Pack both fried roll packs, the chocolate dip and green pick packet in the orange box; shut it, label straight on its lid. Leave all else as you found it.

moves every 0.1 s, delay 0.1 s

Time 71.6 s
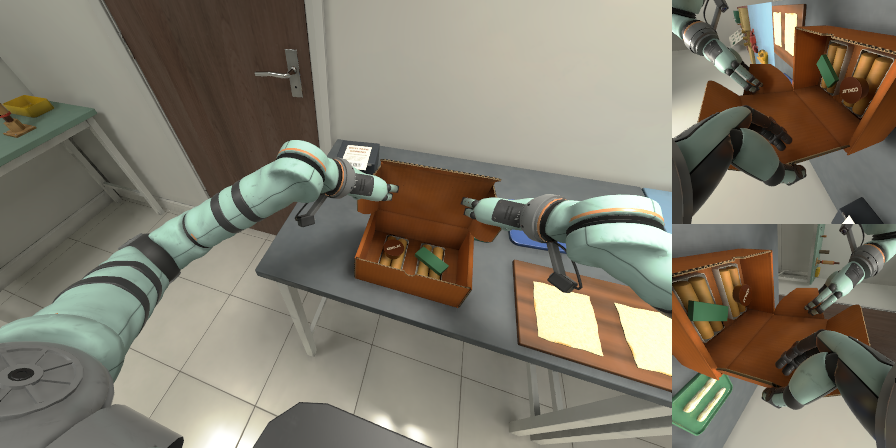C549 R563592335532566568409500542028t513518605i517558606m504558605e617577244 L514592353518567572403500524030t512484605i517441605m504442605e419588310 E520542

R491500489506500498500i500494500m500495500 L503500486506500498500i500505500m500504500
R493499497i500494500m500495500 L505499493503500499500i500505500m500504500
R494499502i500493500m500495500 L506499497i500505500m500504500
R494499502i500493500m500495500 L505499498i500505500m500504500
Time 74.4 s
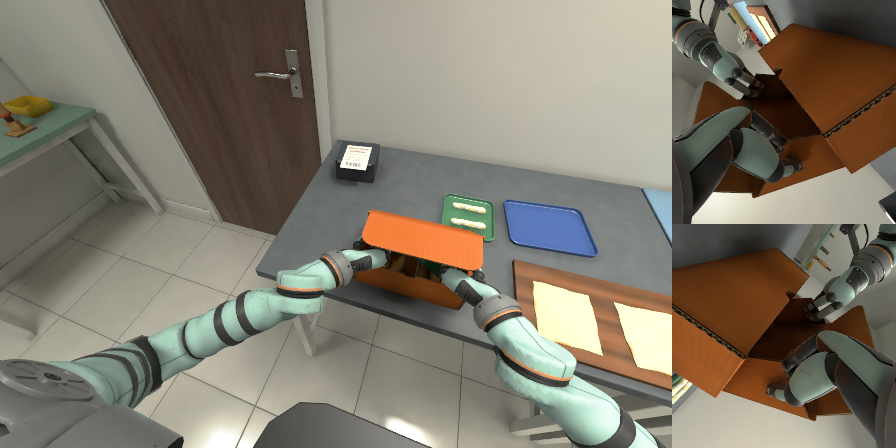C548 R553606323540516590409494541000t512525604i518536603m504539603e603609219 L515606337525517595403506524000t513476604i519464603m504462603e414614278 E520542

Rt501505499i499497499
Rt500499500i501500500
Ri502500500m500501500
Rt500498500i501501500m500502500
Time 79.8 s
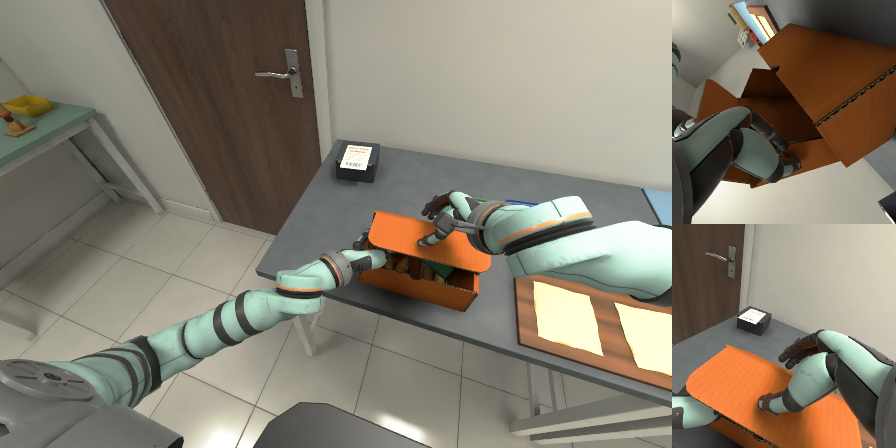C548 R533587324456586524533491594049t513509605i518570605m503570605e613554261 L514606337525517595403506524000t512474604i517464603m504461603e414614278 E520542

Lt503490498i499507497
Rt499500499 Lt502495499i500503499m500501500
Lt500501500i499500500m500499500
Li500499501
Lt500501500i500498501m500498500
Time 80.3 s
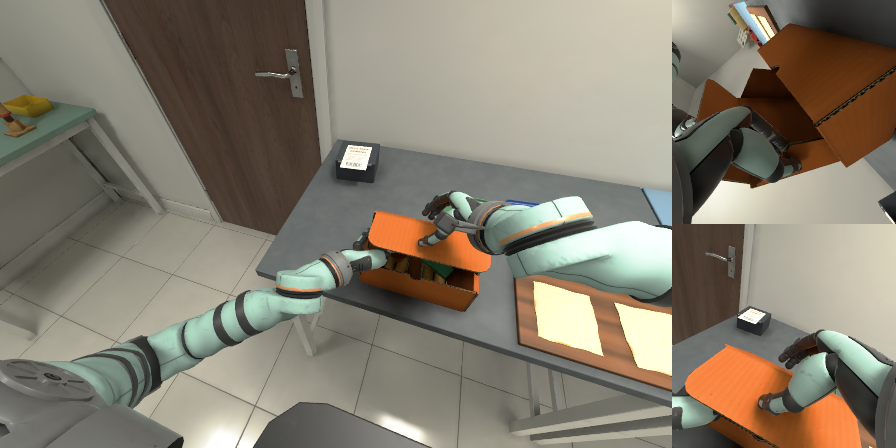C548 R533587324456586524533491594048t513509604i518570605m503570605e613554261 L514606337525517595403506524000t512476604i517464603m504461603e414614278 E520542

Lt501501500i500497501m500497500
Lt501503499i500495501m500495500
Lt501509500i500484502m500485502
Lt501514500i500475501m500482502
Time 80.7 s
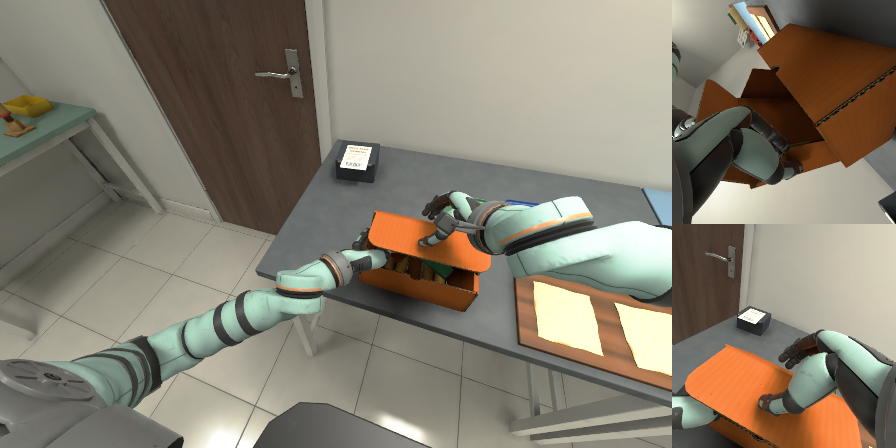C548 R533587324456586524533491594048t513509604i518570605m503570605e613554261 L514606337525517595403506524005t512478604i517462604m504458603e414614277 E520542

Lt500516501i500476501m500480502
Rt500500501 Lt500517501i500476500m500479501
Lt500517500i500479500m500479500
Lt500515498i500480499m500480499
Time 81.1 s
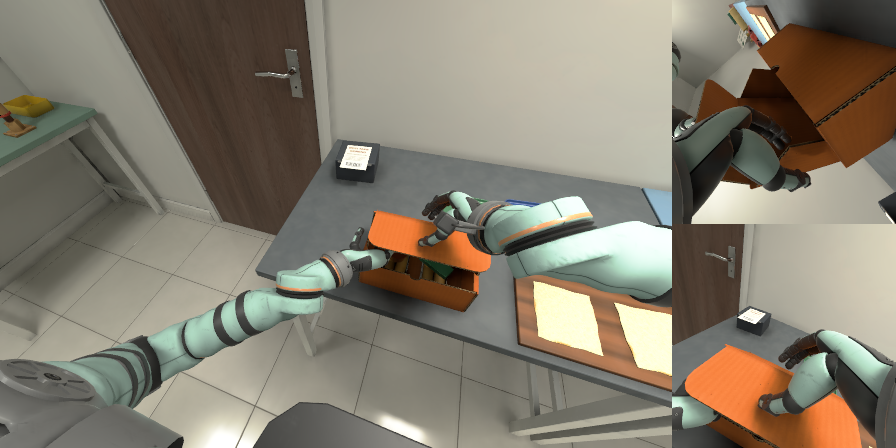C548 R533587324456586524533491594048t513509604i518570605m503570605e613554261 L514606337525517595403506524048t512496605i517435606m503435606e414614277 E520542

Rt500499500 Li500487499m500486499
Li500493499
Lt500501500m500497500
Rt499499500 Lt500498501
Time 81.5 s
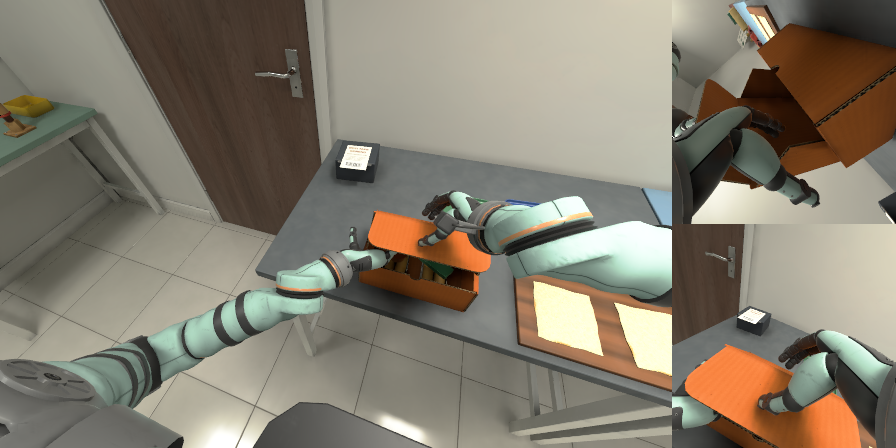C548 R533587324456586524533491594048t513509605i518570605m503570605e613554261 L514606337525517595403506524081t512510603i517415605m503415605e414614277 E520542

hold
hold
Rt499499499
hold
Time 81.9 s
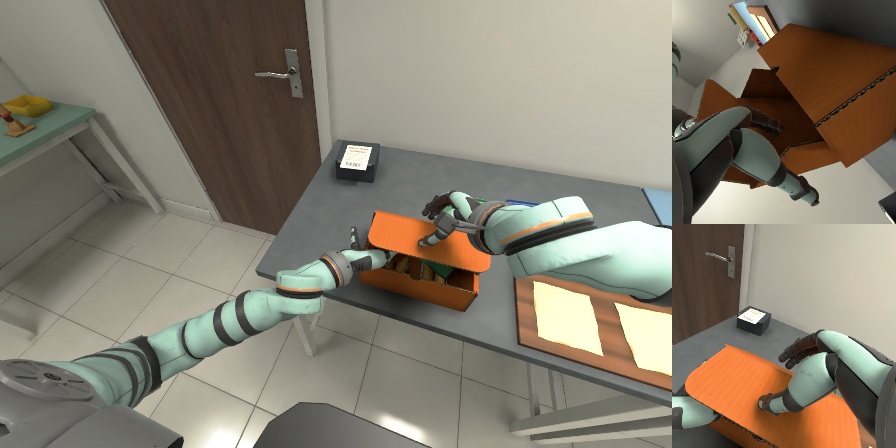C548 R533587324456586524533491594049t513509605i518570605m503570605e613554261 L514606337525517595403506524081t512508604i517414605m503414605e414614277 E520542

L495501492497505501500
L488504482492512503500
L481505479487514505500
R499498499 L477504483484513507500
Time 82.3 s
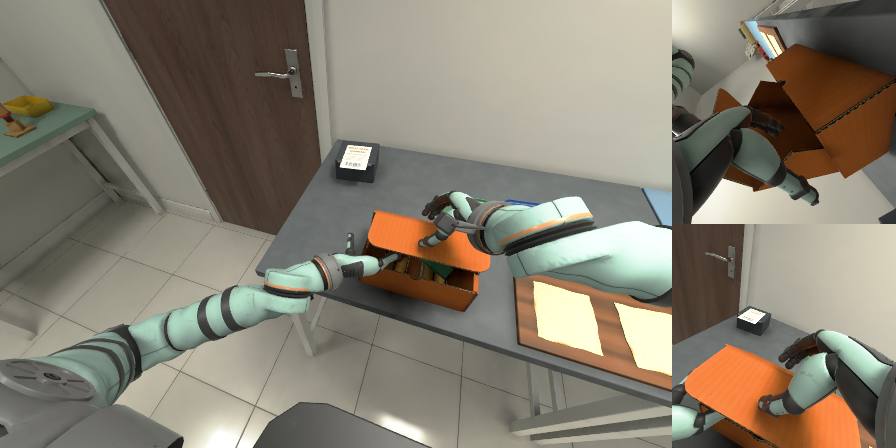C548 R533587324456586524533491594049t512508604i518570605m503570605e613554261 L511608332535526590406505535081t512508604i517414605m503414605e407609280 E520542

L473501493481508511500
Rt500501500 L469498504479502514500
Rt501501501 L470495513477498516500
L473493520477496516500
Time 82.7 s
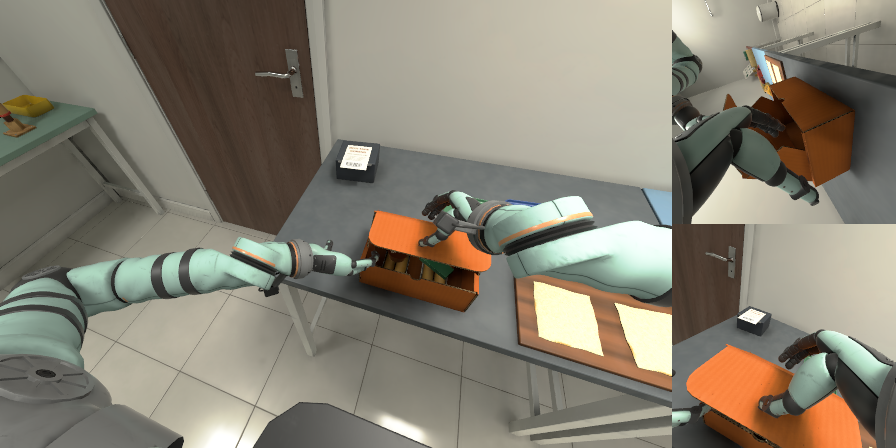C548 R533587324456586524533491594049t512508604i518570605m503570605e613554261 L499610330535556575409501541081t512508604i517414605m503414605e393586293 E520542

L482489531478494514500
L495485543479492511500e519463530
L507485549482492507500
L517489549486493505500
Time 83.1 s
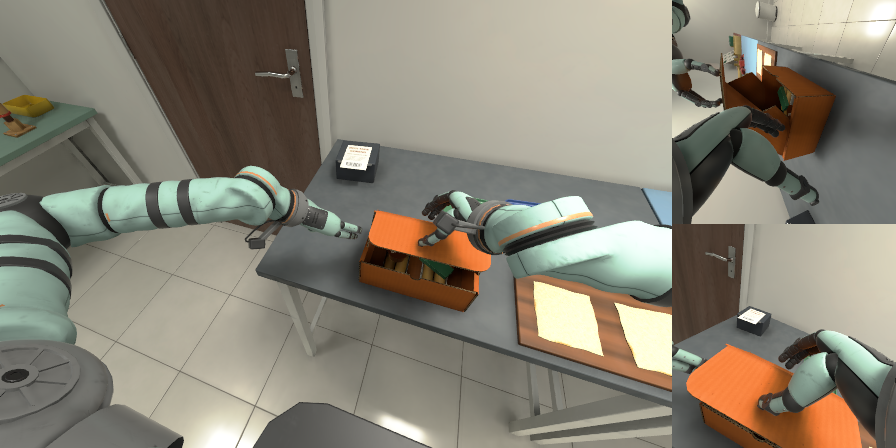C548 R533586324456586524533491594048t513509605i518570605m503570605e613554261 L493607345516582555406496533081t512508604i517414605m503414605e395562307 E520542

L523494547488495503500
L526500545489498502500
L529504543491500500500
Rt500501499 L532506540492501499500
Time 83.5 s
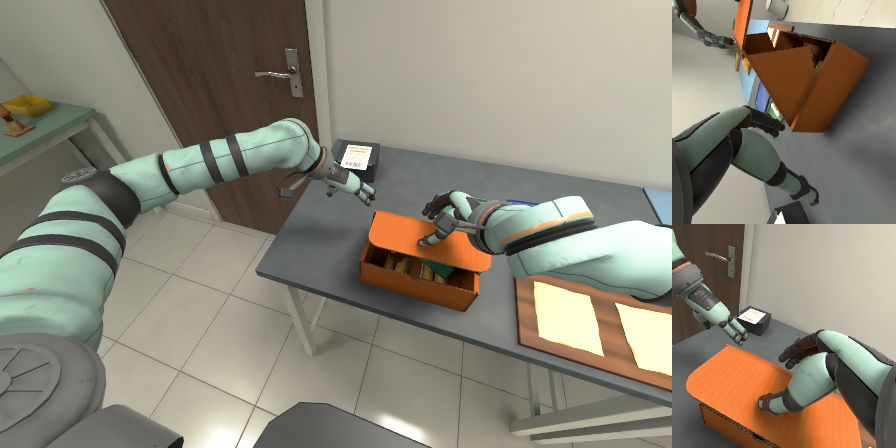C549 R533586324456586524533491594049t513509605i518570605m503570605e613554261 L503606366510592539404498529081t512508604i517414605m503414605e412562318 E520542

L538510522494502497500
L544513498497503494500
Rt499500500 L546515485498504493500
L546516482498504492500
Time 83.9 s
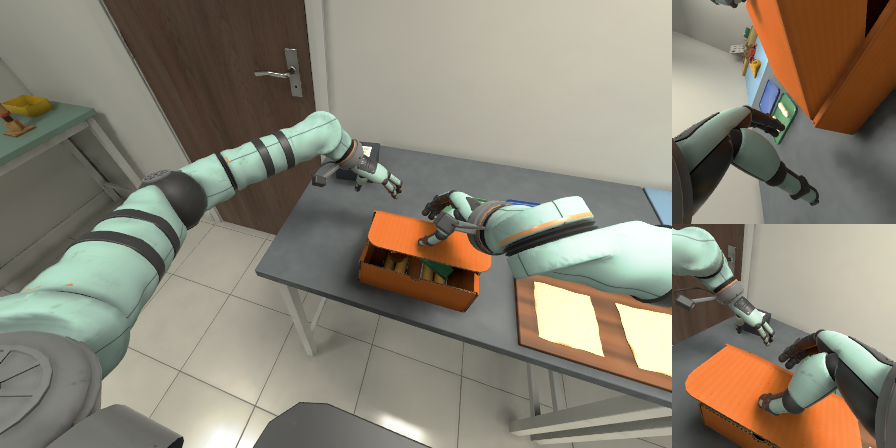C549 R533586324456586524533491594048t513510604i518570605m503570605e612554261 L520611372517594530406507533081t512508604i517414605m503414605e433567323 E520542

Rt499499500 L546517482498504492500
L546517482498504492500
L533512486499503494500
hold
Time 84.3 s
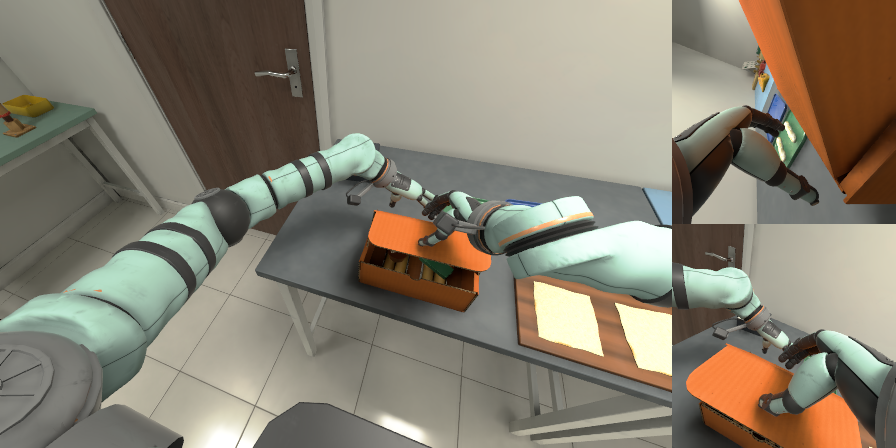C549 R533586324456586524533491594048t513509604i518570605m503570605e612554261 L541618365529592524409519538081t512508604i517414605m503414605e449575321 E520542

L501500497
hold
Rt499499501
L500498499
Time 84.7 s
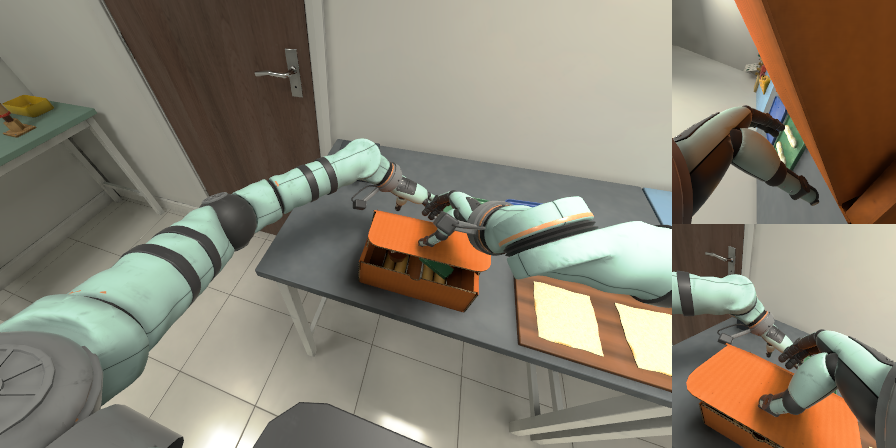C549 R533586324456586524533491594048t512509604i518570605m503570605e613554261 L542619364530592525410519539081t512508604i517414605m503414605e452577320 E520542

R501499499 L500500498
R506500498 L498504494
R509500497 L496506491
R506499498 L496506492
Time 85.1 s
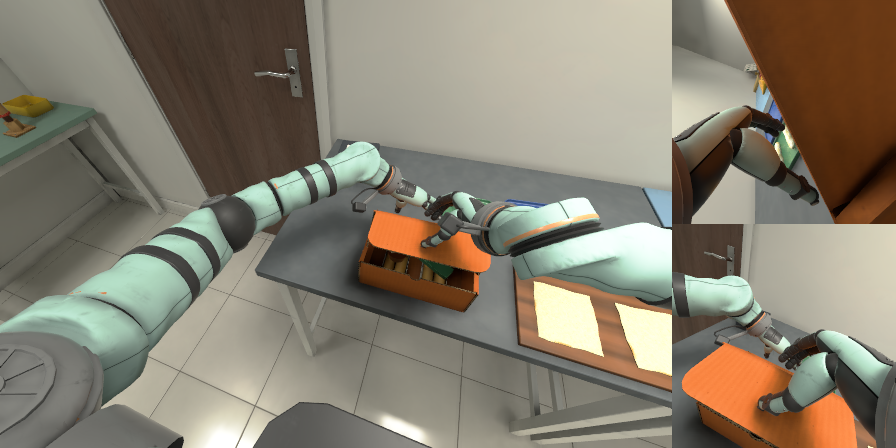C549 R535587324455586524533492594049t512508605i518570605m503570605e613554260 L542621363530592525410519539081t512508604i517414605m503414605e451578320 E520542

R501500498503500499500t500500499 L497504494
R499505498509500497500e500511498
R498510497515500495500t500501499e499520496
R498511495518500494500
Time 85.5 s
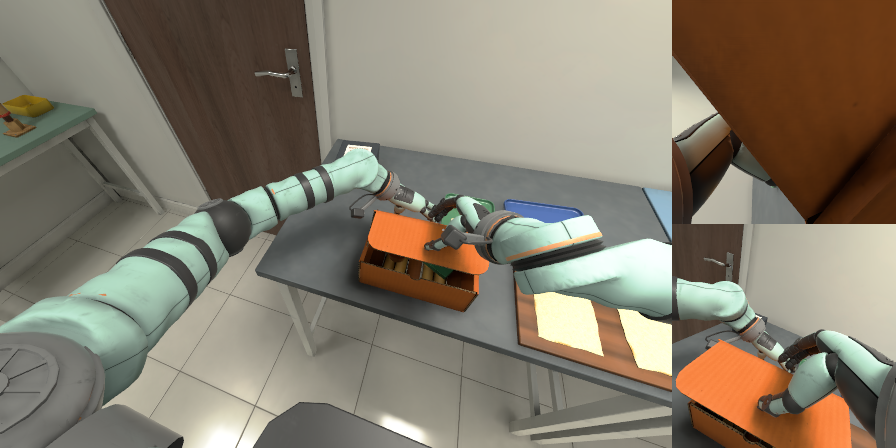C549 R536588324458585531533482593050t513508604i518570605m503570605e615556258 L541623361530592525410519539081t512508604i517414605m503414605e449579320 E520542

R498510495519500493500
R498509495518500493500
R497509496518500494500e496526494
R498510497519500494500e496524493 L500499499
